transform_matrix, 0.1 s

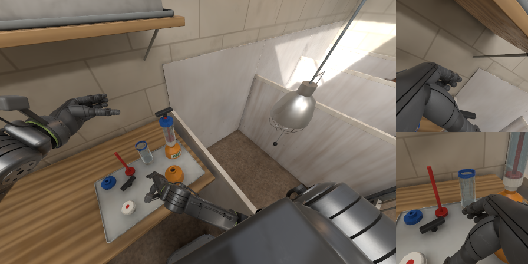R 404 74 1004, 20 69 -70, 96 -27 0, 81, tips 13 -10 103, 18 89 104, 3 90 105, -11 90 102, -24 88 86. L 486 61 1367, 30 -92 -25, -95 -32 4, 81, tips 13 10 103, 18 -89 104, 3 -89 105, -11 -90 102, -24 -88 86. Base. Camera 126 -32 1570, 62 -28 -73, -41 -91 0
right matrix: 0.192 0.962 0.195 0.404 0.675 -0.274 0.685 0.074 0.713 0.000 -0.701 1.004; gripper: 0.081; thumb: 0.013 -0.010 0.103; index: 0.018 0.089 0.104; middle: 0.003 0.090 0.105; ring: -0.011 0.090 0.102; little: -0.024 0.088 0.086
left matrix: 0.122 -0.945 0.303 0.486 -0.226 -0.324 -0.919 0.061 0.967 0.044 -0.253 1.367; gripper: 0.081; thumb: 0.013 0.010 0.103; index: 0.018 -0.089 0.104; middle: 0.003 -0.089 0.105; ring: -0.011 -0.090 0.102; little: -0.024 -0.088 0.086
base: 0.000 0.000 0.000

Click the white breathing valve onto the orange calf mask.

right matrix: 0.208 0.961 0.185 0.402 0.716 -0.278 0.641 0.099 0.667 -0.001 -0.745 0.987; gripper: 0.072; thumb: 0.013 0.004 0.106; index: 0.018 0.081 0.106; middle: 0.003 0.085 0.106; ring: -0.011 0.085 0.102; little: -0.024 0.085 0.087
left matrix: 0.123 -0.945 0.303 0.486 -0.228 -0.324 -0.918 0.061 0.966 0.044 -0.255 1.367
